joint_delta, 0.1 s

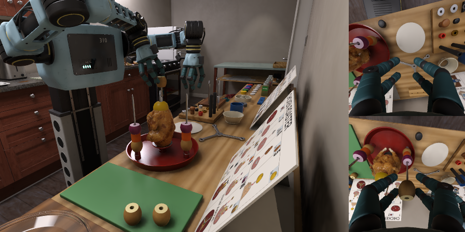R joints 112 -2 -89 110 88 -86 9, 325 115 1059, 37 9 -92, -24 97 0, 35, tips 18 -26 131, 19 26 131, -19 25 132, -19 -25 132. L joints 99 71 -90 122 97 -96 -43, 397 268 1021, 0 0 -100, 7 100 0, 27, tips 18 21 131, 19 -22 131, -19 -21 131, -19 21 131. Torso joints 702. Base. Camera 856 -477 1197, -57 75 -34, 80 60 -2

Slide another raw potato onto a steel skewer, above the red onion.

R483495474510475517516499t500500500i500500500m500495499r500504499 L500500500500500500500499t500500500i500501500m500500500r500500500
